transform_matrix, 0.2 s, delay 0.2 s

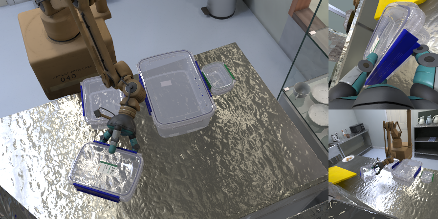R 684 27 179, 75 -62 -23, -18 14 -97, 87, tips 0 -25 125, 60 34 119, -59 34 119. Camera 1257 -4 1251, -51 19 -84, 38 93 -2
matrix: -0.632 -0.183 0.753 0.684 -0.775 0.141 -0.616 0.027 0.006 -0.973 -0.231 0.179; gripper: 0.087; thumb: 0.000 -0.025 0.125; index: 0.060 0.034 0.119; middle: -0.059 0.034 0.119

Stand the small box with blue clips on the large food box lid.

matrix: -0.617 -0.178 0.766 0.655 -0.787 0.126 -0.604 0.065 0.011 -0.976 -0.218 0.195; gripper: 0.072; thumb: 0.000 0.000 0.113; index: 0.055 0.032 0.120; middle: -0.056 0.033 0.120
